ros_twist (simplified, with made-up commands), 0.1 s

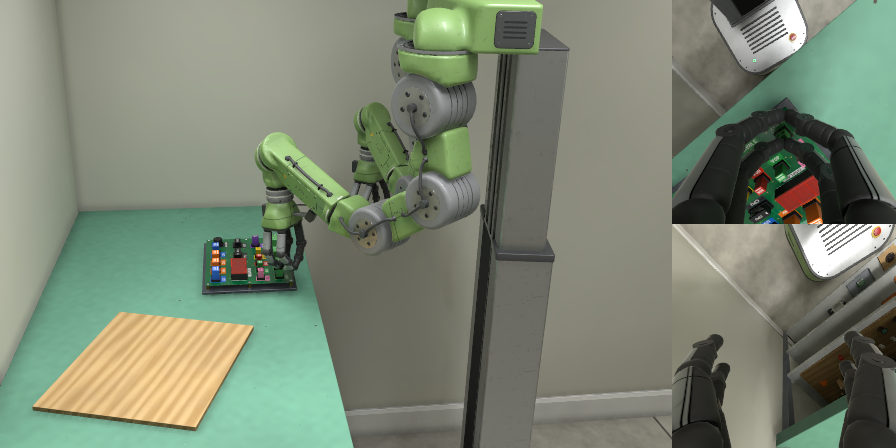R 189 -438 44, 0 0 -100, 50 87 0, 126, tips 18 -74 147, 18 74 147, -18 74 147, -18 -74 147. L 367 -50 60, -9 5 -99, 49 87 0, 0, tips 18 7 146, 18 -6 146, -18 -6 146, -18 7 146. Base. Camera 182 1585 805, 4 -93 -37, -100 -5 2

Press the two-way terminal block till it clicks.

right_twist: {linear: {x: 0.000, y: 0.000, z: 0.000}, angular: {x: 0.00, y: 0.00, z: 0.00}}
right_gripper: {position: 0.126}
right_thumb: {thumb_x: 0.000, thumb_y: 0.000, thumb_z: 0.000}
right_index: {index_x: 0.000, index_y: 0.000, index_z: 0.000}
right_middle: {middle_x: 0.000, middle_y: 0.000, middle_z: 0.000}
right_ring: {ring_x: 0.000, ring_y: 0.000, ring_z: 0.000}
left_twist: {linear: {x: -0.026, y: 0.022, z: -0.075}, angular: {x: 0.00, y: 0.00, z: 0.00}}
left_gripper: {position: 0.000}
left_thumb: {thumb_x: 0.000, thumb_y: 0.000, thumb_z: 0.000}
left_index: {index_x: 0.000, index_y: 0.000, index_z: 0.000}
left_middle: {middle_x: 0.000, middle_y: 0.000, middle_z: 0.000}
left_ring: {ring_x: 0.000, ring_y: 0.000, ring_z: 0.000}
cmd_vel: {linear: {x: 0.000, y: 0.000}, angular: {z: 0.00}}
